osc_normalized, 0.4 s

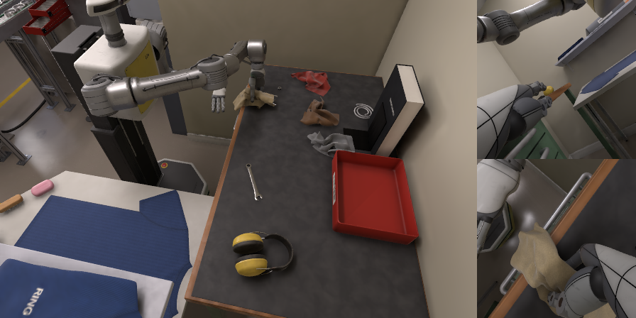R 544 180 962, 6 -82 -57, 9 57 -82, 0, tips 19 50 131, 25 61 135, 7 60 134, -11 61 132. L 359 174 841, 15 -62 -77, -18 74 -64, 39, tips 31 -105 101, 29 -155 105, 5 -166 110, -19 -157 105. Base. Camera 701 -850 1820, -14 61 -78, 98 21 -1

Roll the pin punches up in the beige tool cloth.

[0.000, 0.000, 0.000, 0.000, 0.000, 0.000, 1.00, 0.000, 0.000, 0.000, 0.000, 0.000, 0.000, 0.000, 0.000, 0.000, 0.000, 0.000, 0.000, -0.100, -0.056, -0.003, 0.000, 0.000, 0.000, 0.24, 0.000, 0.000, 0.000, 0.000, 0.000, 0.000, 0.000, 0.000, 0.000, 0.000, 0.000, 0.000, 0.098, 0.057, 0.000]
